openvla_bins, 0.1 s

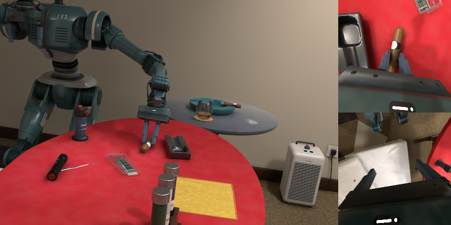R -574 -286 1471, -10 96 27, 98 14 -13, 110. L -72 100 1312, -19 97 -16, -97 -16 18, 24. Camera 482, 10 -96 -27

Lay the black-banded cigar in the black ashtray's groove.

128 128 128 128 128 128 255 128 128 128 128 128 128 50
